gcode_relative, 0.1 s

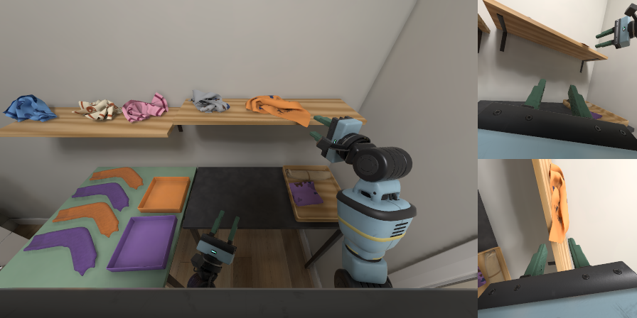R 545 -241 424, 96 23 -15, 15 2 99, 42. L 374 33 179, 86 -35 37, -38 -93 -1, 45. Base. Head 0 42. Camera 109 0 681, 74 0 -67, 0 -100 0

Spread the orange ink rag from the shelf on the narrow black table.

T1 G91 G1 X-2.0 Y-1.1 Z-5.1 A1.1 B-3.1 C0.8 S41.9
